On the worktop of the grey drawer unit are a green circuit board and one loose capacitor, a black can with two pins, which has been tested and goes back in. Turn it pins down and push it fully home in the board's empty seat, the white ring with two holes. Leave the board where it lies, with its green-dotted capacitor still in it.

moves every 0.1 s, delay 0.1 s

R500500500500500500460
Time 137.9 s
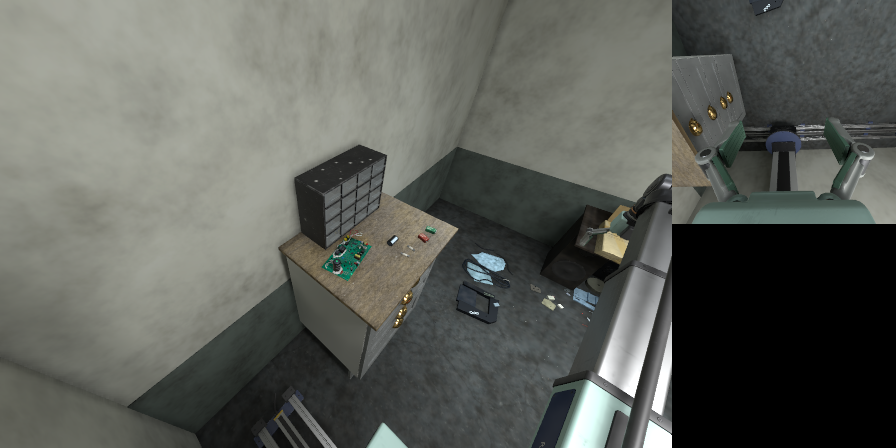C543 R705642374500600500574500432096e688590357

R493500502499498499460
R481501506498495498460
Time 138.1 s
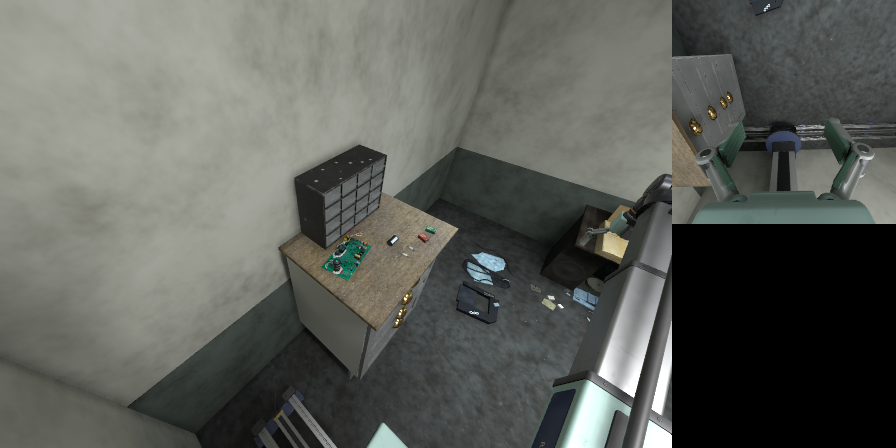C543 R705642374500600500574500433094e687590357

R463503513497490496460
R447504519495484493472
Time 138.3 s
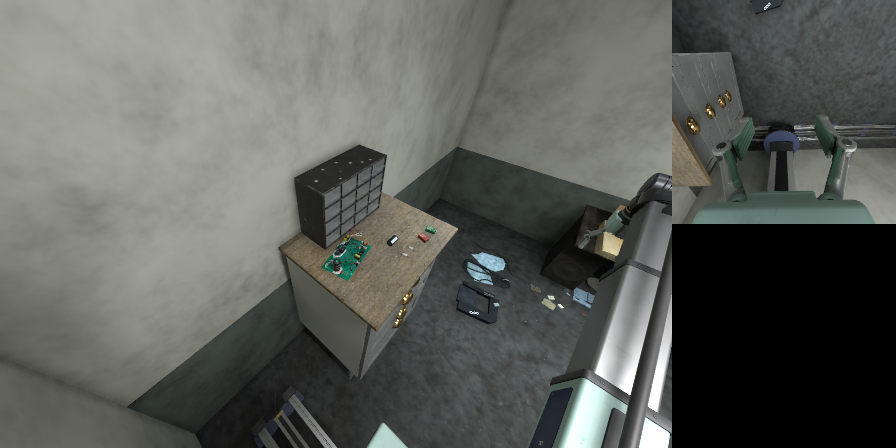C543 R699643376502600498577497436055e681590360

R437506522493479491500
R432506523492476490500
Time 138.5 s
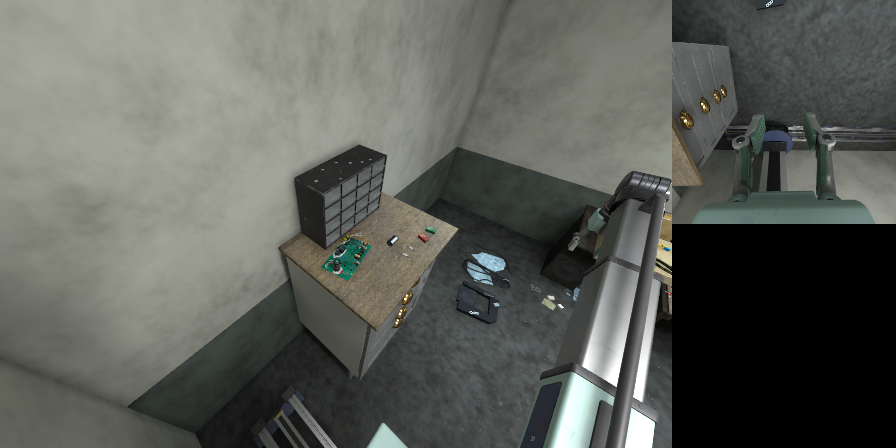C543 R689644380508600495584491446050e669592364

R431507523492474490500
R431508523491472489500
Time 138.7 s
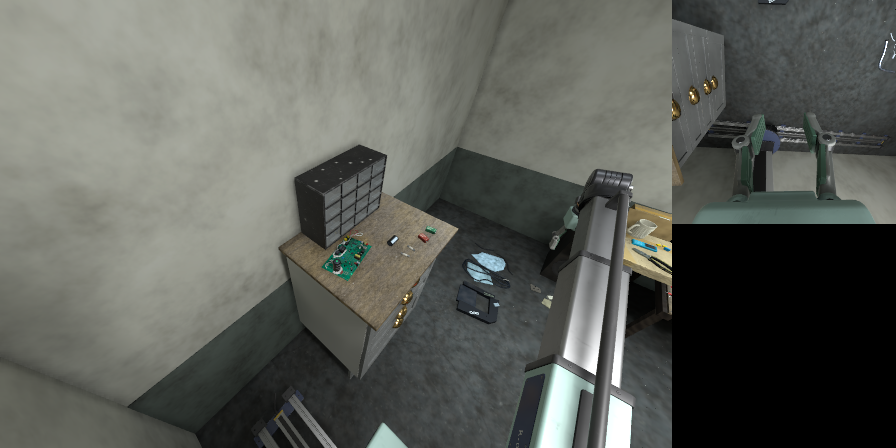C543 R677645384515599492590483461050e654593369

R431508523491471488500
R432509523490469487500
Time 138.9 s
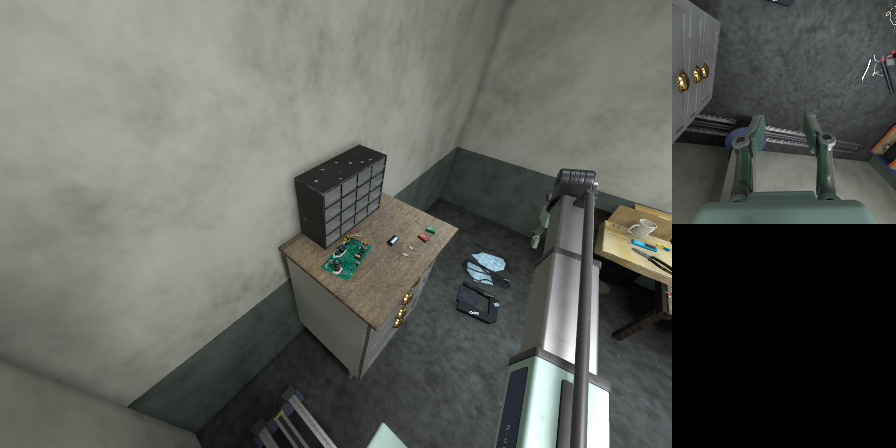C543 R665646388524597490594474478050e638596373

R432510523490468487500
R432510523489467486500
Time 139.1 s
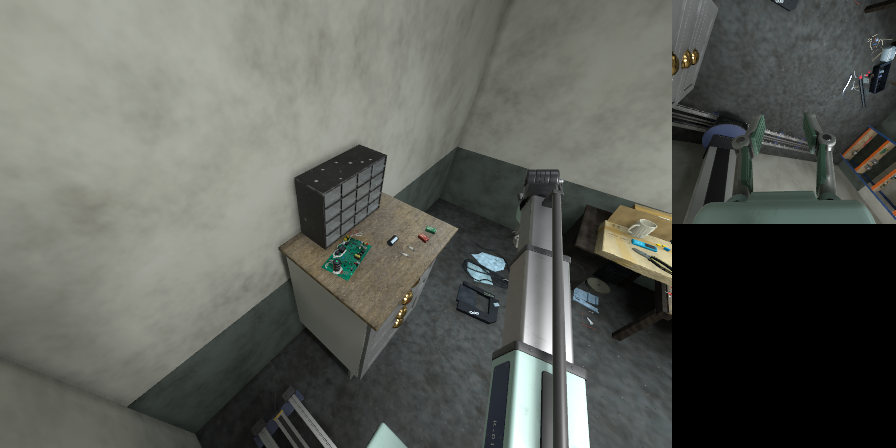C543 R653648392534594489594466498050e623599376

R432511524489465486500
R432511524489464485500
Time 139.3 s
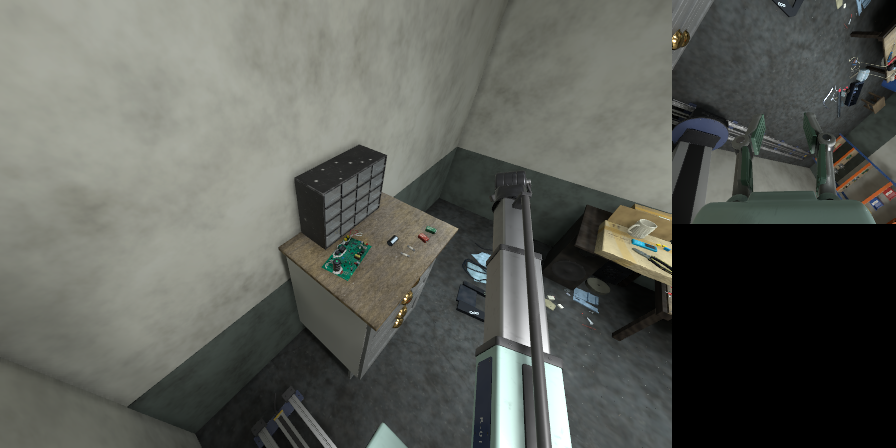C543 R641650396544590491589459520050e607602378

R432512524488463485500
R432512524488463485500
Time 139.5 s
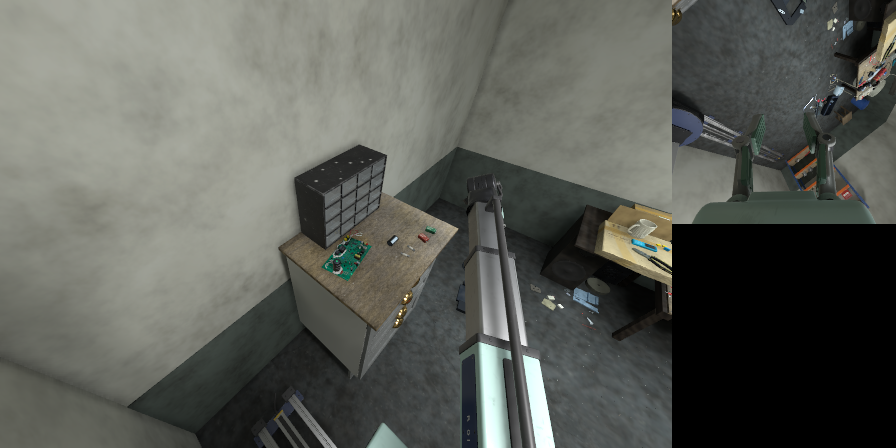C543 R629652401553585496578453542050e592607379

R432513524487461484500
R432514524487460484500
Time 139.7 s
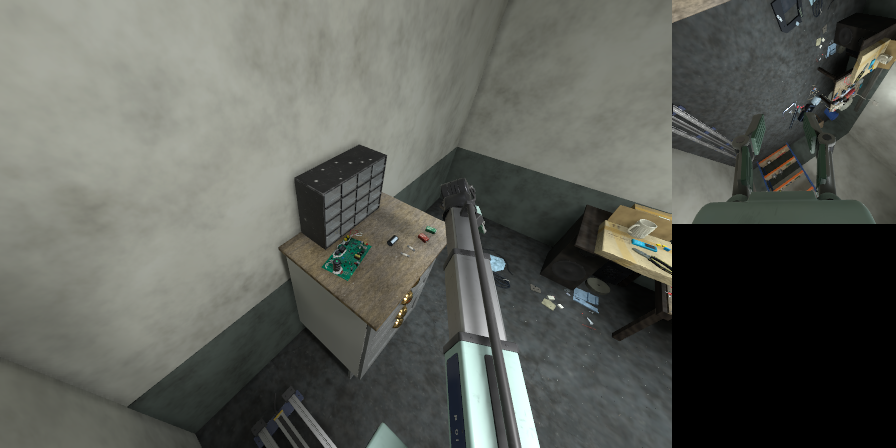C543 R617654405561579503561451562050e577611379

R432515524487459483500
R432515525487458483500
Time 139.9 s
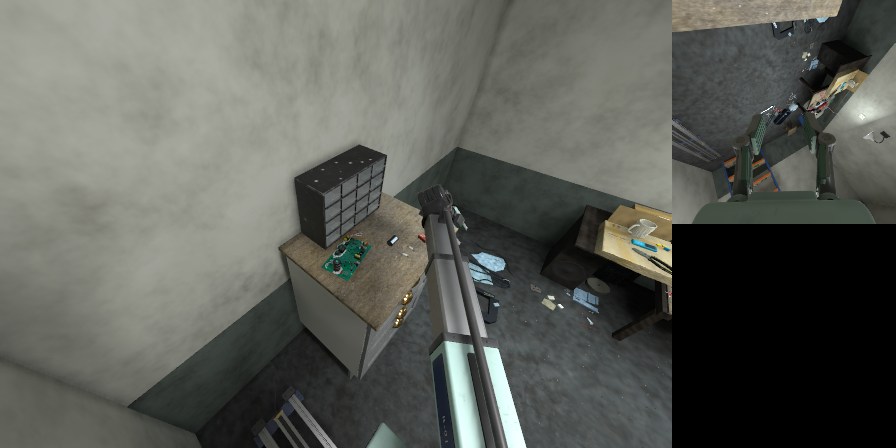C543 R605657409567573513538451579050e564617377

R433517525487457483500
R434518525486457483500
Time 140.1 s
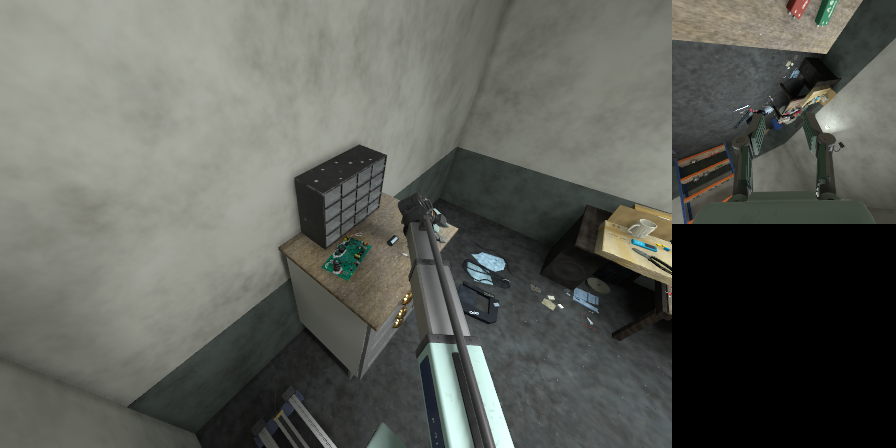C543 R593659414570567525511456589050e552622374

R436520524486456483500
R438522524486456483500
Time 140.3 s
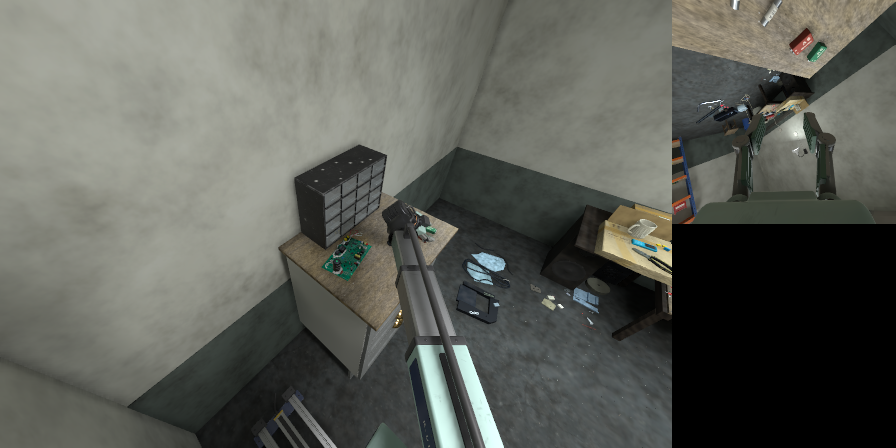C543 R581663418568563537483464592050e543627372

R445523522487458483500
R453523521489462485500
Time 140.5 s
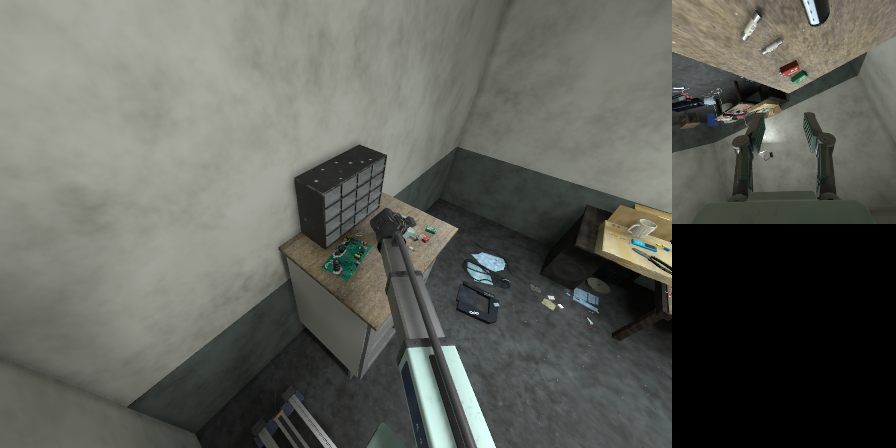C543 R571667422563559550456475586050e537632369

R464522517491469488500
R474520514493476491500
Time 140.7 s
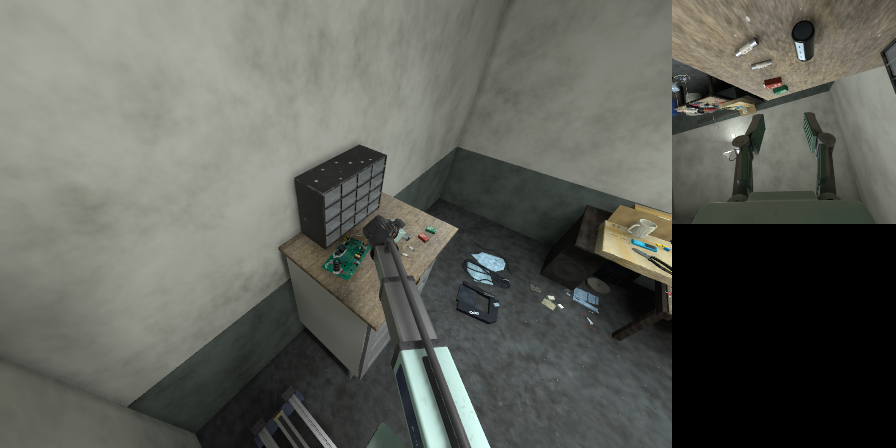C543 R564671425557557559437485576050e533636367

R484517510495485494500
R492514507
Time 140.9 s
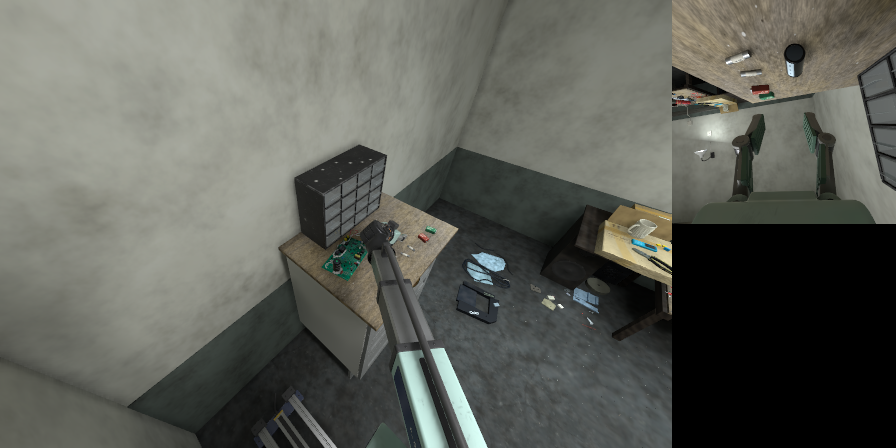C543 R560674427553557563428491569050e532639367

R497511504
hold
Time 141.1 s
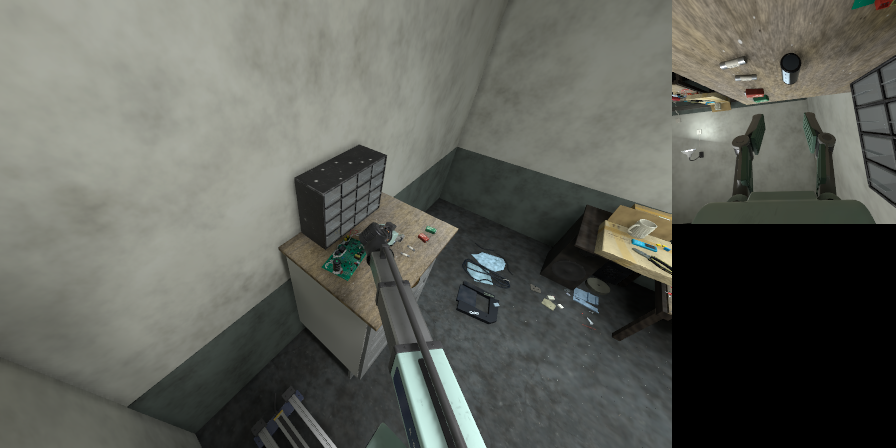C543 R560676428553557563427492568050e532641367

R500503501
hold
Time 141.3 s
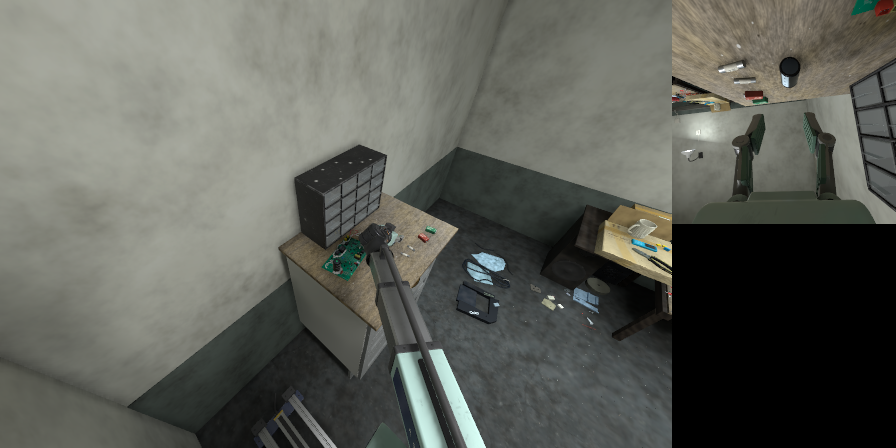C543 R559677428552557563427492568050e532642368

hold
hold
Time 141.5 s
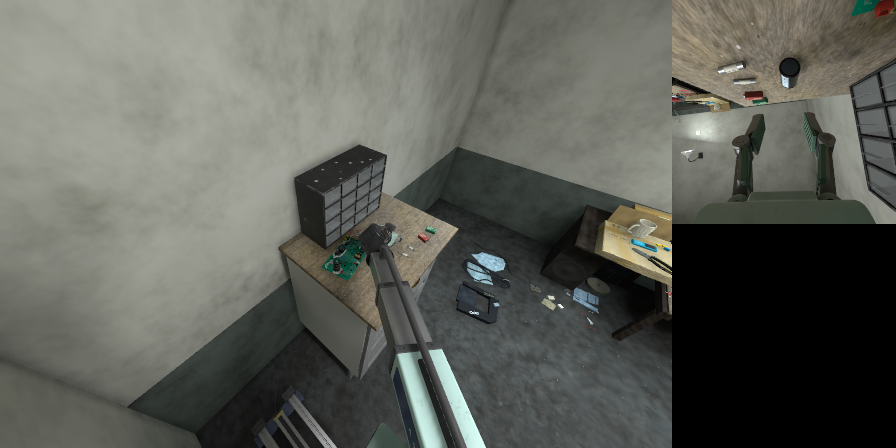C543 R560677428552557563427492568050e532642368

R499509508501500501500
R497519515
R499530518501499501500
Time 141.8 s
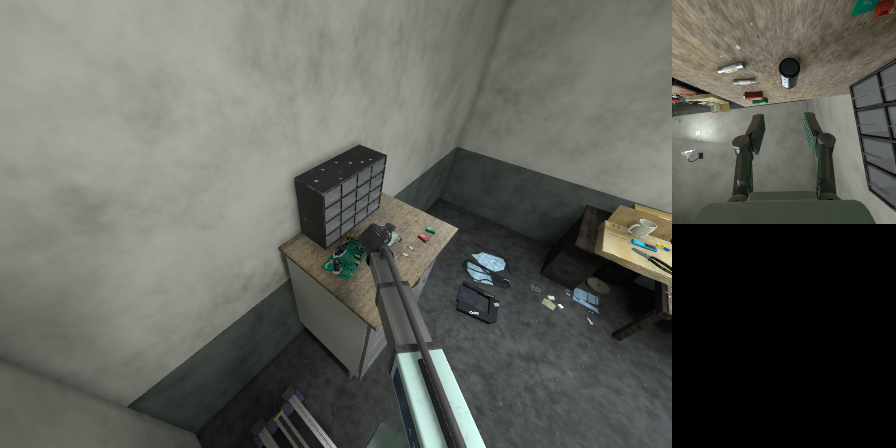C543 R559678430552557564427491568050e532644370

R503535516
R505533511
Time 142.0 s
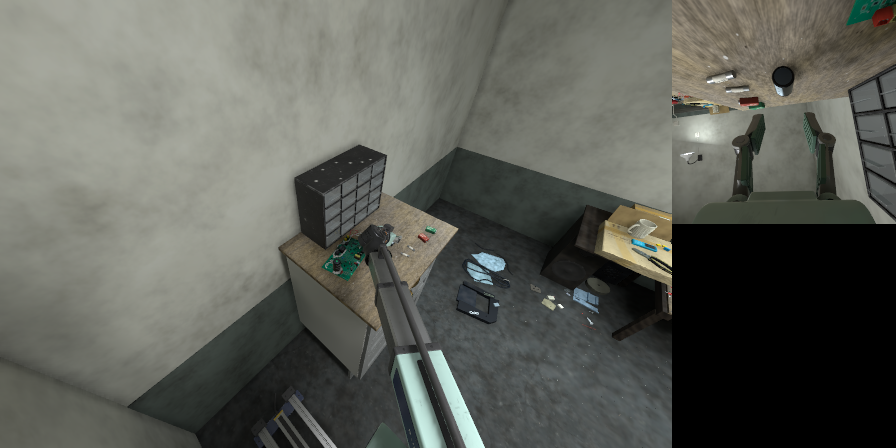C543 R559684433551557564427490567050e533649372

R505529507500500501500
R503521504
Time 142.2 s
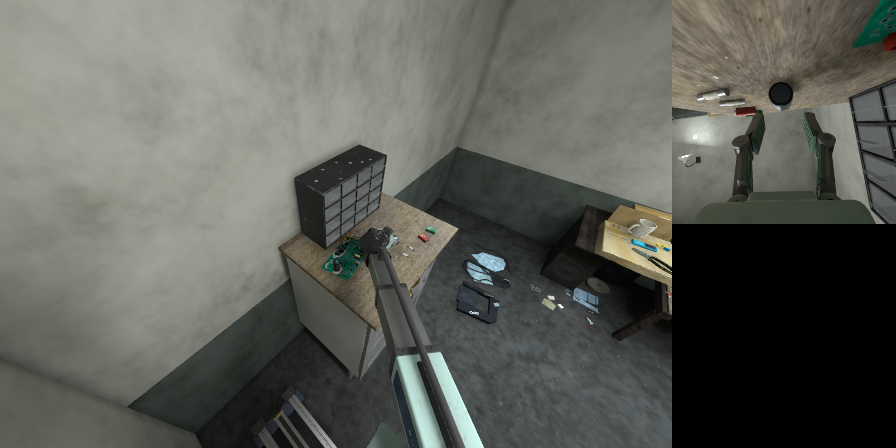C543 R560690435551557564427490567050e533654374

R502515502
hold
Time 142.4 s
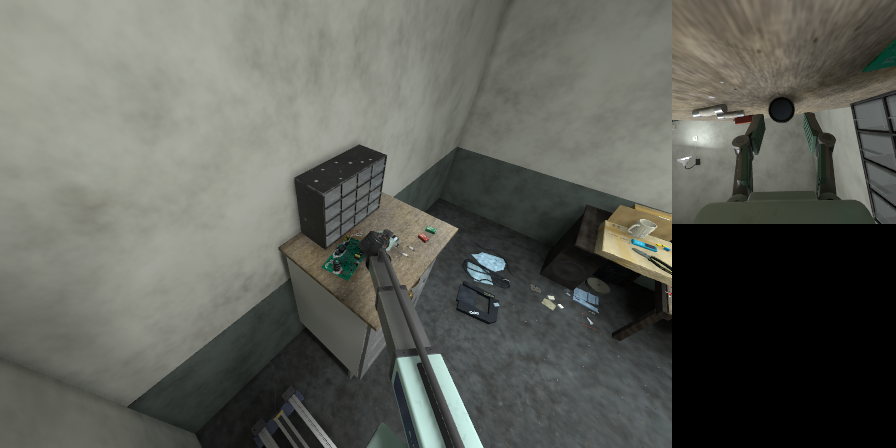C543 R561694436551557564427490567050e534657375

hold
hold
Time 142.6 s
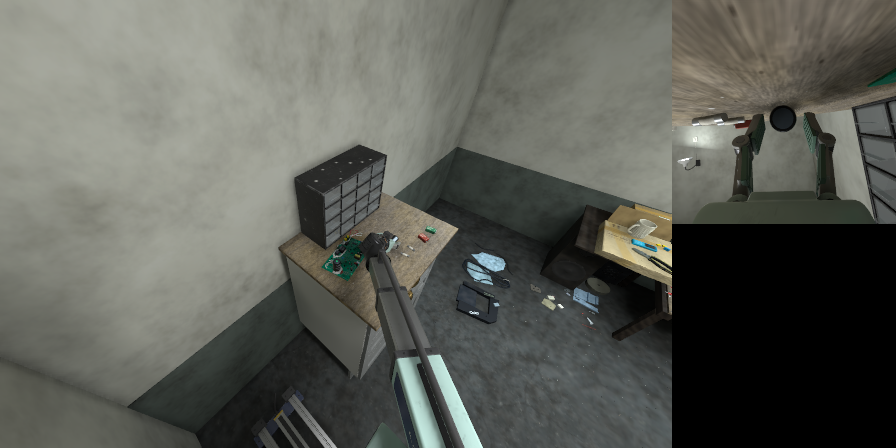C543 R561695436551557564427490567050e534657375

hold
R500500500500500500460
R500500500500500500460
R500500500500500500460
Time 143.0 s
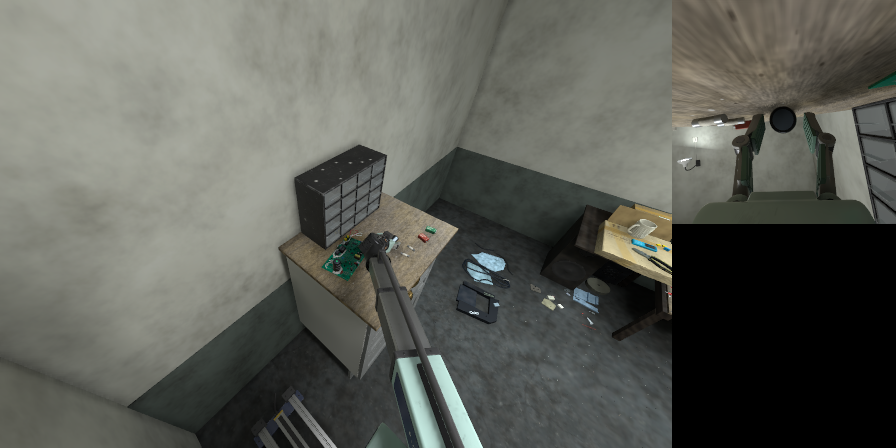C543 R561695436551557564427490567050e534657375

hold
R500500500500500500461
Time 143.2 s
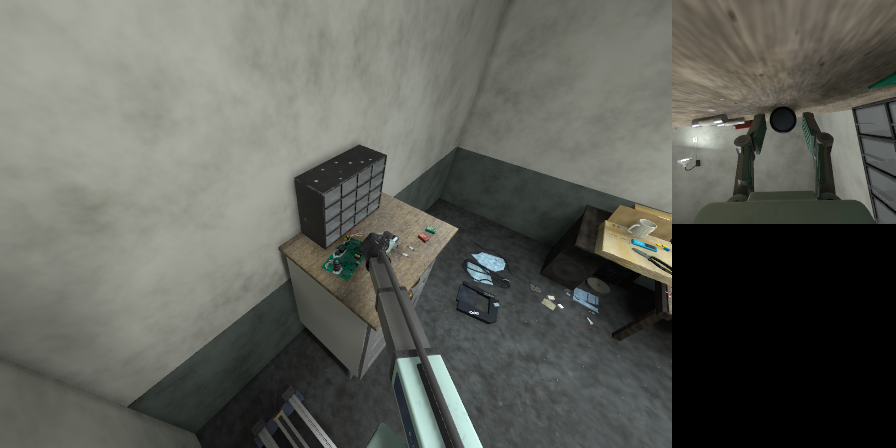C543 R561695436551557564427490567030e534657375

hold
hold
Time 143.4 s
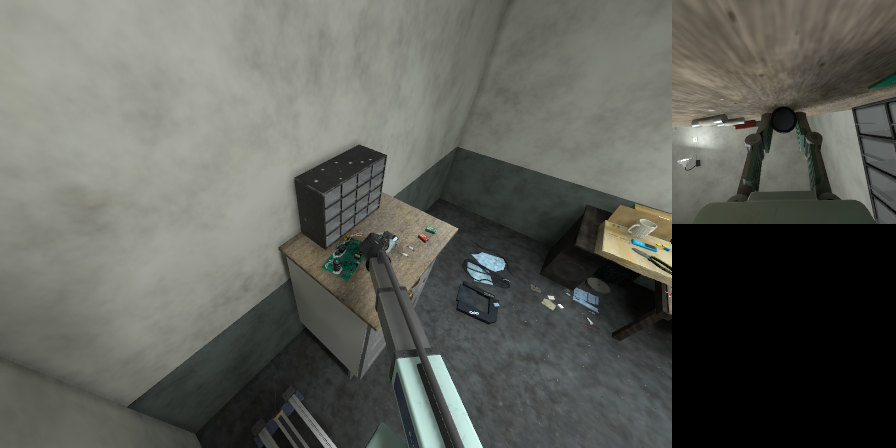C543 R561695436551557564427490567029e534657375

hold
R497492498501501501500
R493484496502504503500
R485478492506511510500
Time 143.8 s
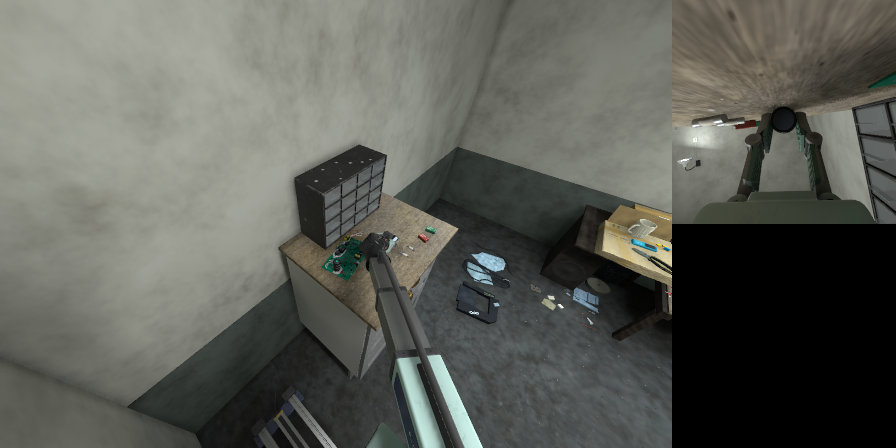C543 R560694436551557564427489568029e533655374

R478477489511520518500
R469479485516528525500
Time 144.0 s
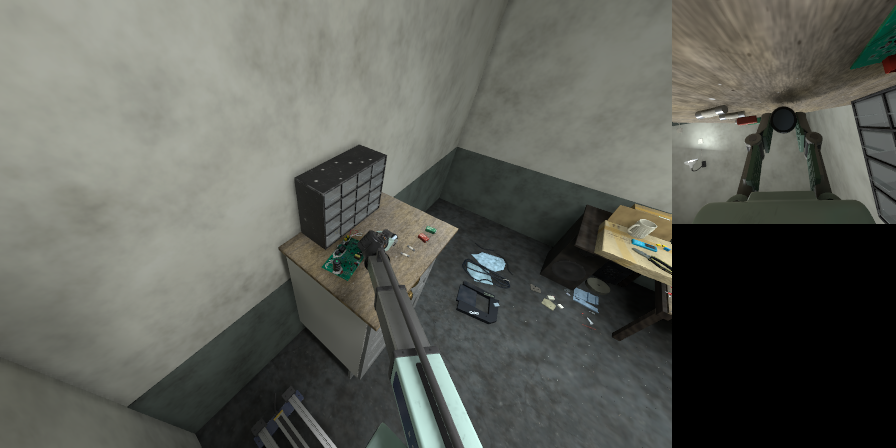C543 R558690434552558563433481572029e530651374

R464479483519533529500
R460482481520536530500
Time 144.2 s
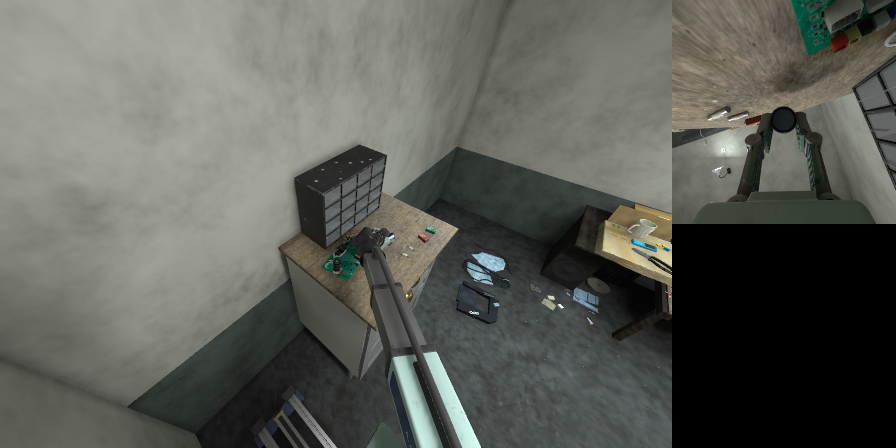C543 R552686431553560559451464580029e524647373

R459482482520538530500
R457485482520539529500
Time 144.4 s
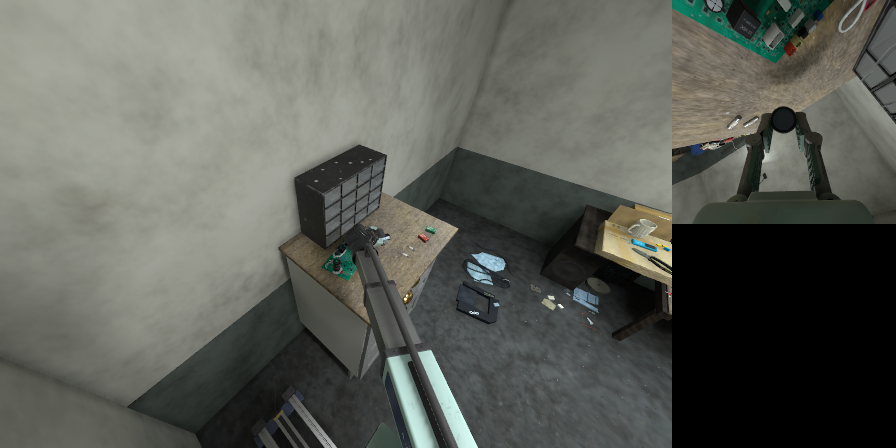C543 R545682428554563555477448582029e517643372

R457485482521539527500
R457487482521540526500
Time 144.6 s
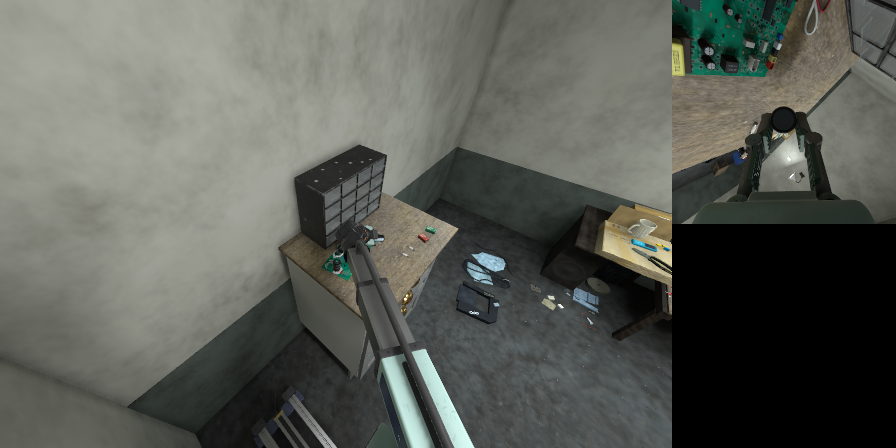C543 R537680425555567550507436577029e510639372

R458488483521541525500
R459489484521541524500
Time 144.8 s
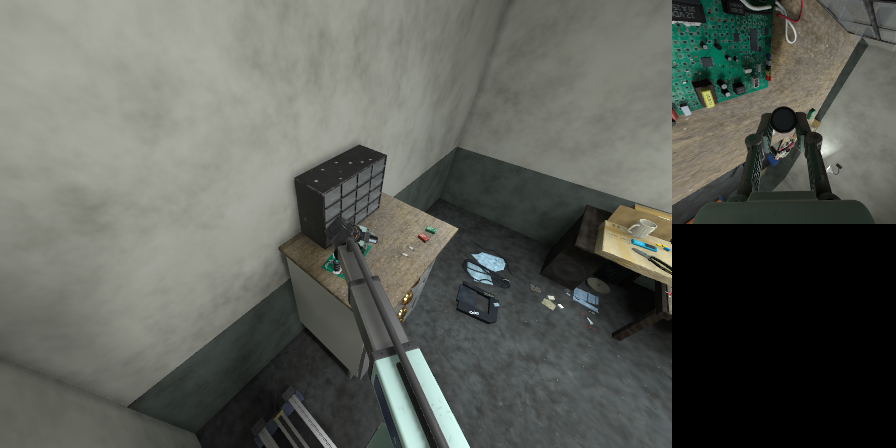C543 R530677422556569546534430563029e503636372

R460489485521542522500
R460491485521543521500
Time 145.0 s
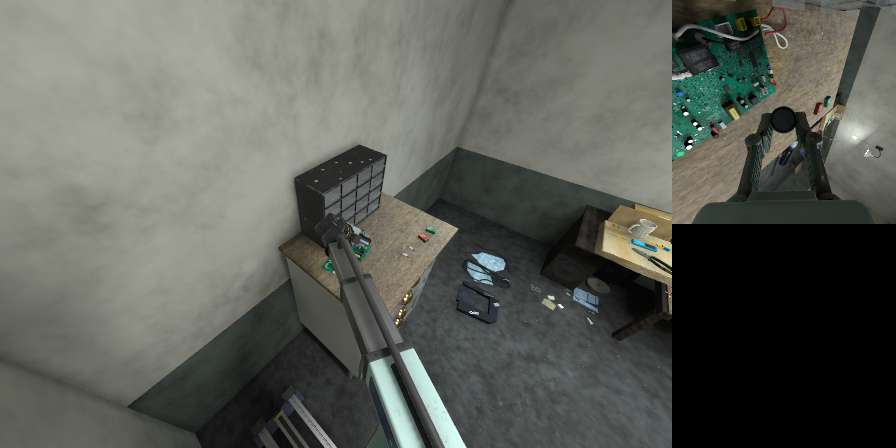C543 R523675419557572540558430543029e496633372

R461491486521543519500
R463493486522544518500
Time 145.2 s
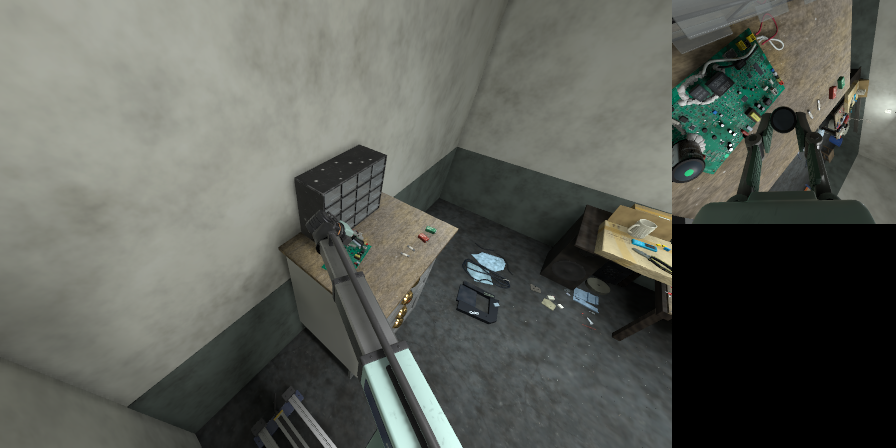C543 R516674416557574535574435516029e490630373

R464494487522544516500
R466496487522545515500
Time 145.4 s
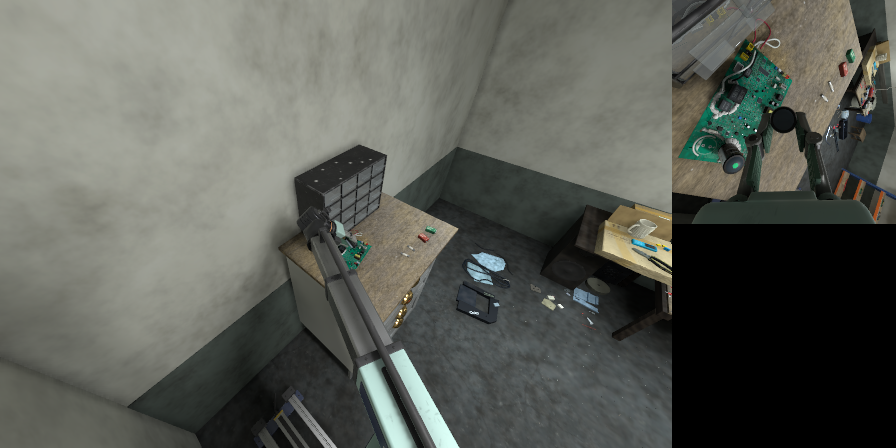C543 R509673414558576529581443487029e484628374

R467497488521545514500
R470500489521546512500
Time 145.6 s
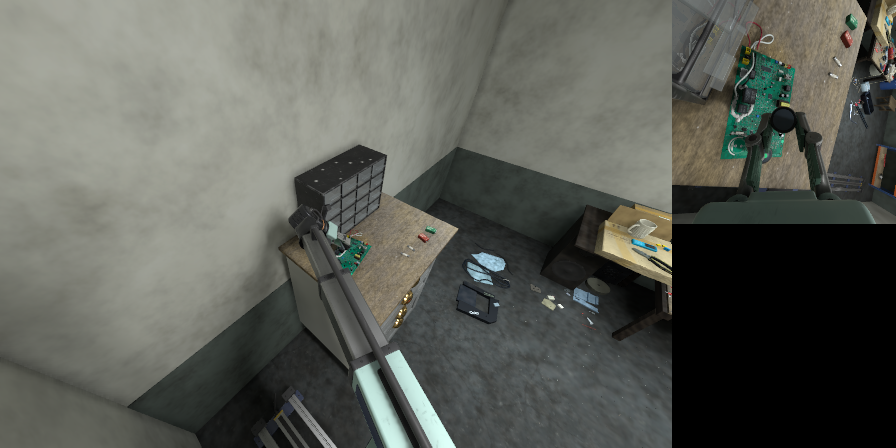C543 R503672411558578524579454459029e479627375

R472502490521547510500
R475506491522547508500
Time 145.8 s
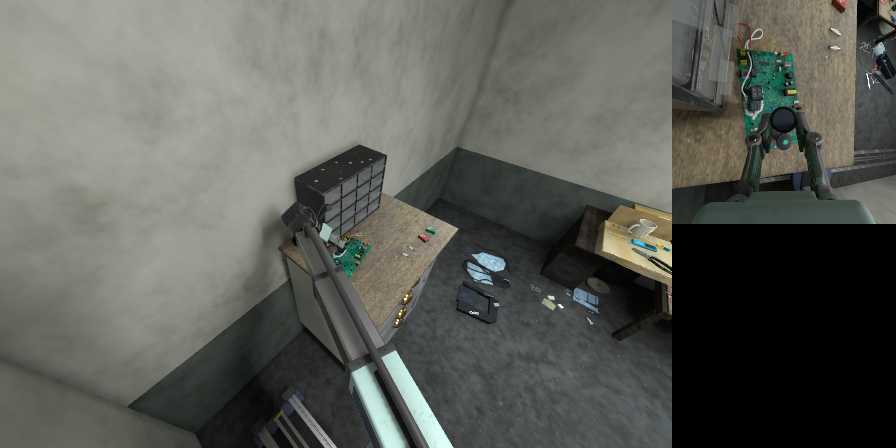C543 R498672409558579517566466433029e474627377

R479509492522546506500
R484513492520543505500
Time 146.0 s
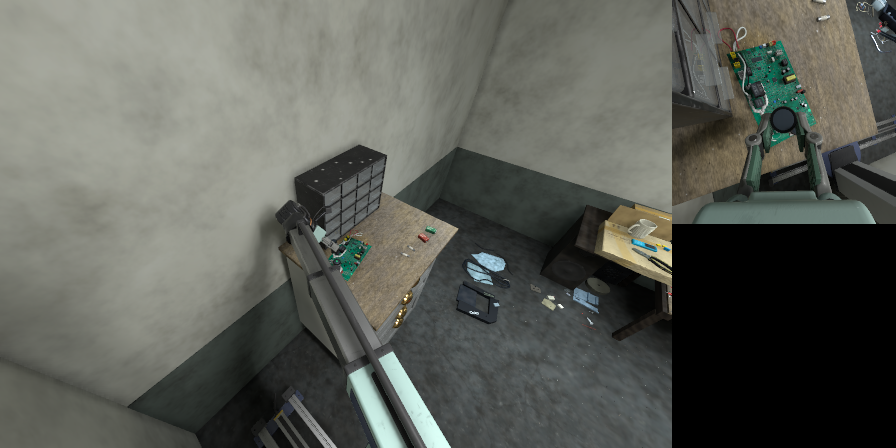C543 R493673408559580511545479413029e470627379

R488516494517538503500
R494521495512527502500
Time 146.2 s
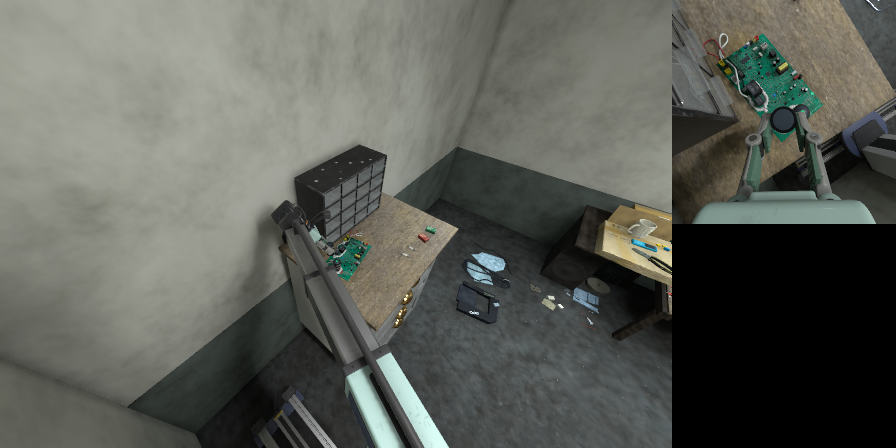C543 R491675406559581506522491403029e468629381

R498524497507515501500
R501522498
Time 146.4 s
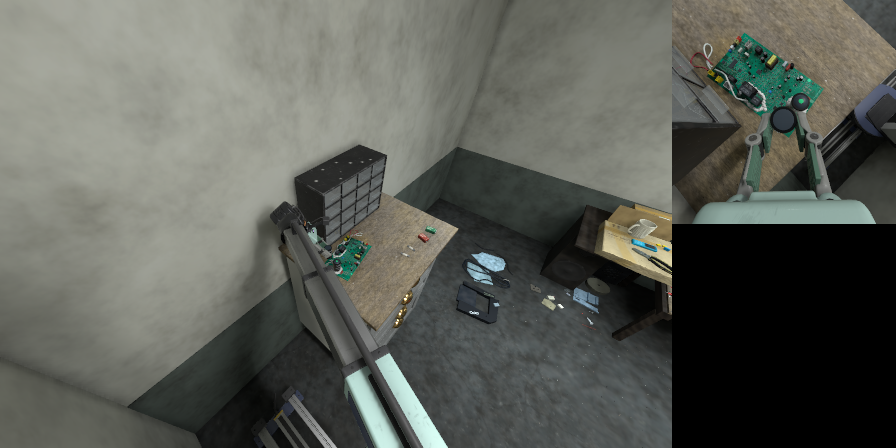C543 R490679406558581502506498400029e467633382

R502517499501502500500
hold
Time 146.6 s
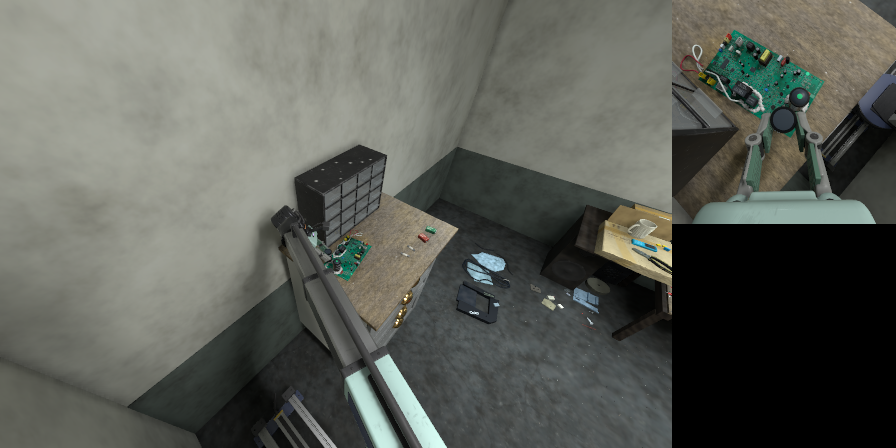C543 R490683405558581502503500400029e468636382

hold
R500501500
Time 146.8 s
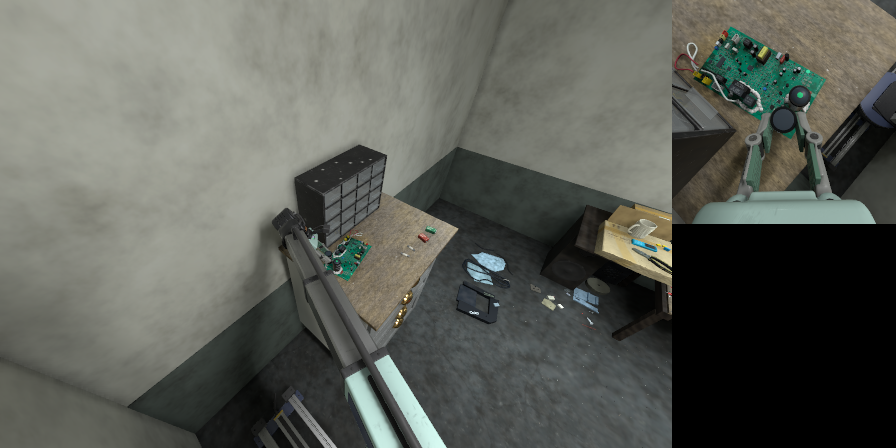C543 R490684405558581502503500400029e468637382

hold
hold
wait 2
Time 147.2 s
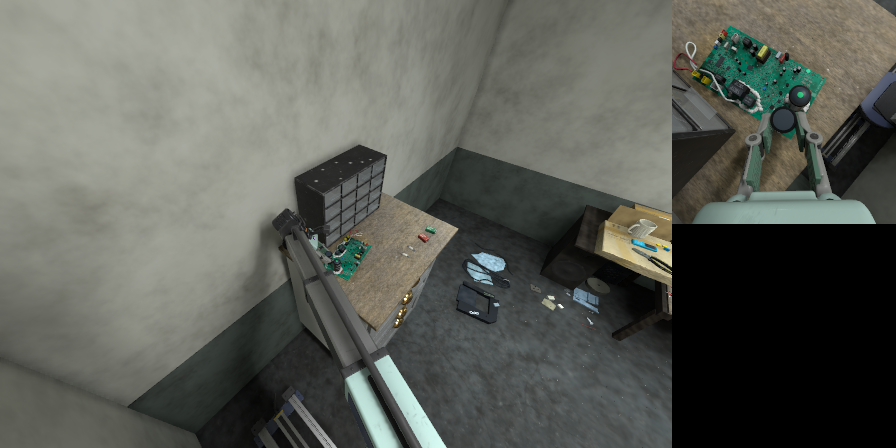C543 R490685405558581502503500400029e468637382

R501506498
R502511497
R502512497
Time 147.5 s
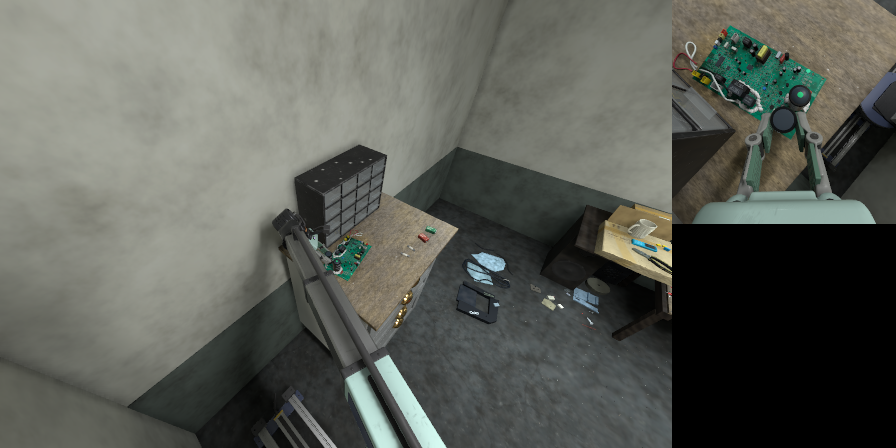C543 R490686405558581502503500400029e468639382

R501509498499501501500
R501505499
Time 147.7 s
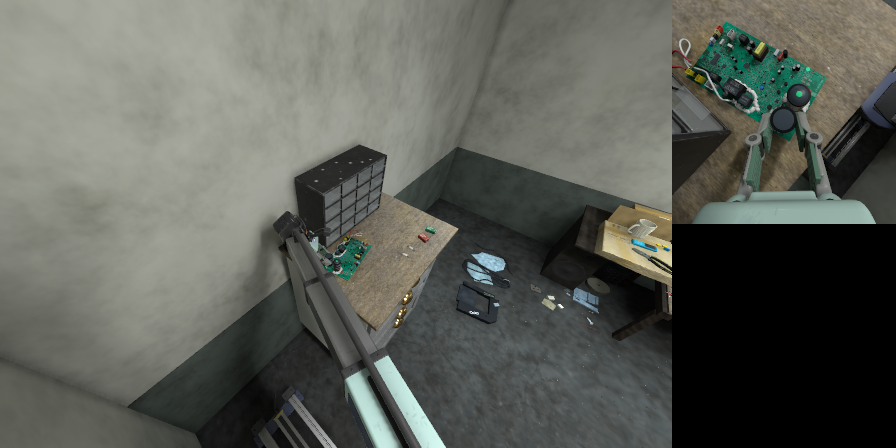C543 R491688405558581502503500400029e468640381

R501504500
R501502500500500500500
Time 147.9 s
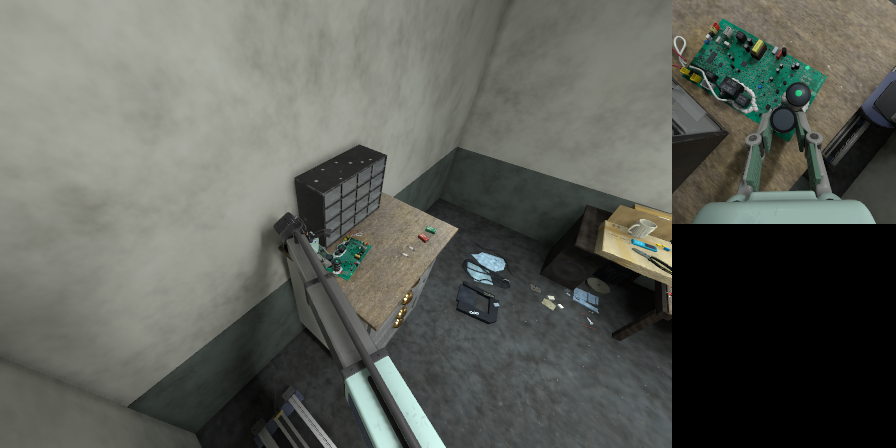C543 R491689404558582501502499400029e469640382

R501501500
R502502500
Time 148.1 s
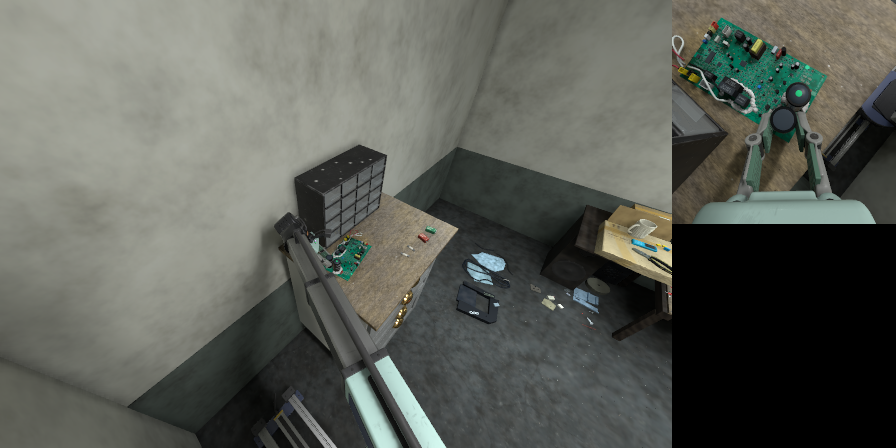C543 R491689404558582501502499400029e469641382

hold
R501502500
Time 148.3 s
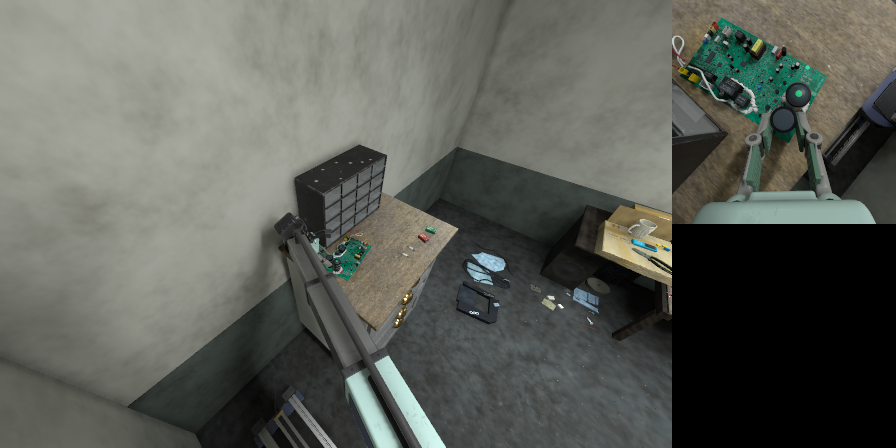C543 R491689404558582501502499400029e469641382

R499501500
R499501500
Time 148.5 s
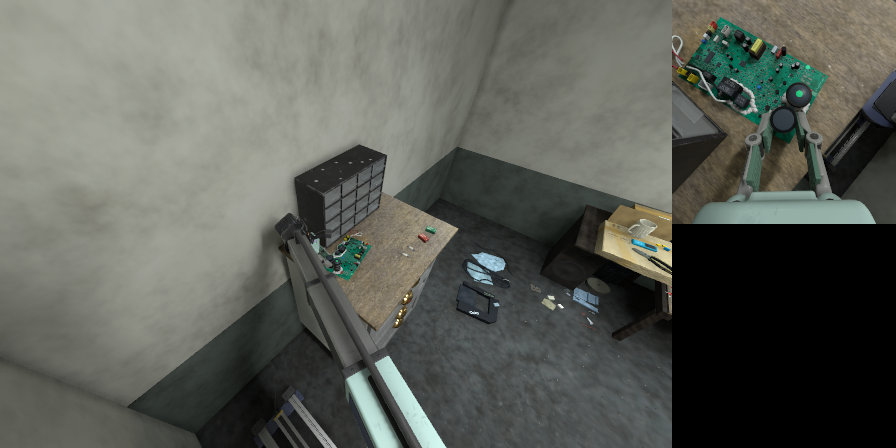C543 R491690404558582501502499400029e469641382

hold
hold
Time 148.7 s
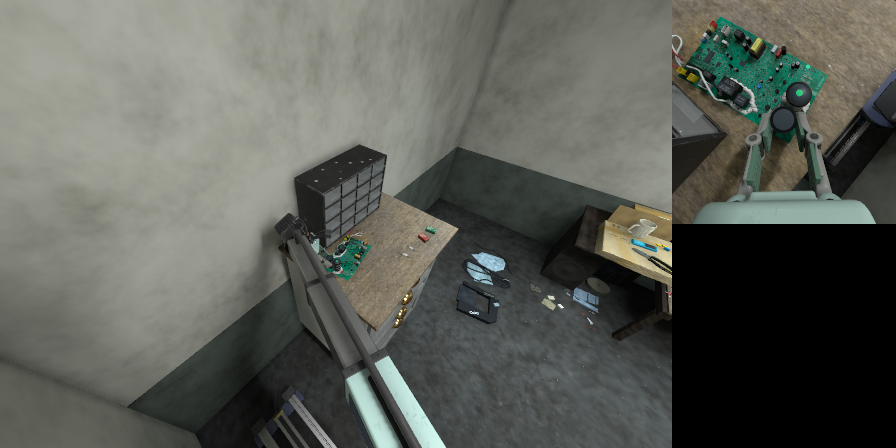C543 R491690404558581501502499400029e469641382

R500503500
R500505500
R500508500
R500511500
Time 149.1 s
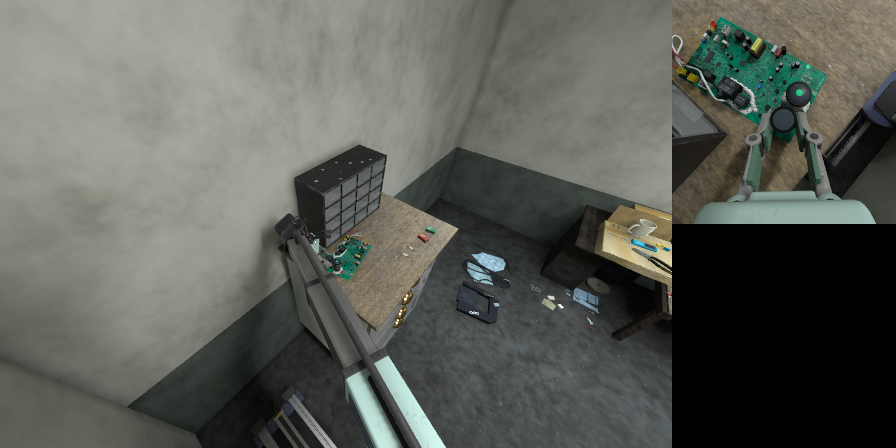C543 R491690405558581501502500400029e469642382

R500512500
hold
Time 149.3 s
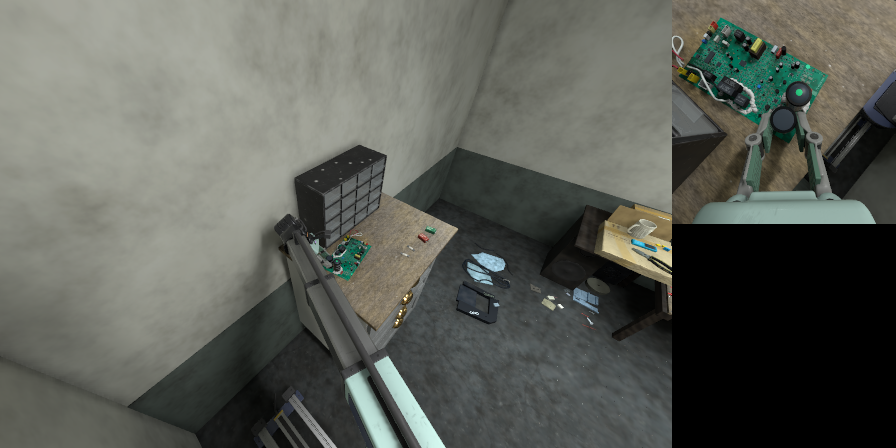C542 R491690405559581501502500400029e468643382

hold
hold
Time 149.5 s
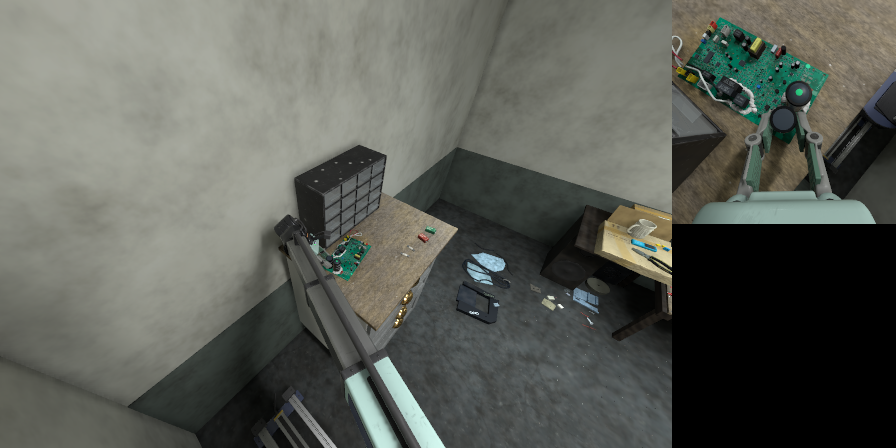C542 R491691405559581501502500400029e468643382

hold
hold
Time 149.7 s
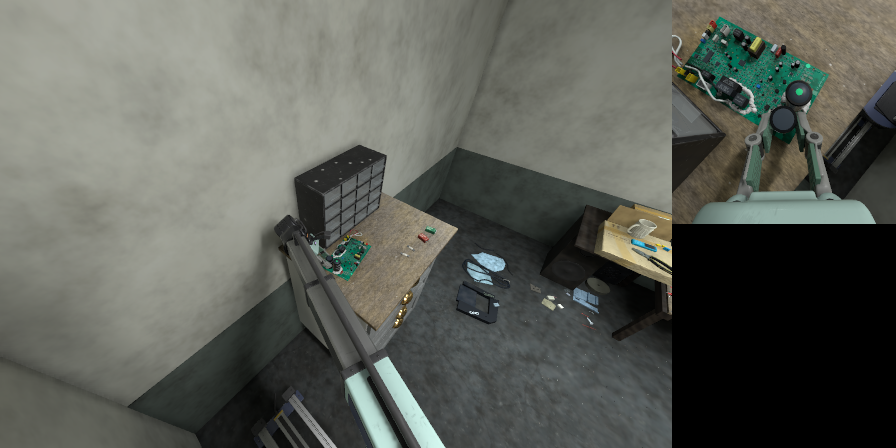C543 R491691405559581501502500400029e468643382

R500503500
R500499500
R500498500
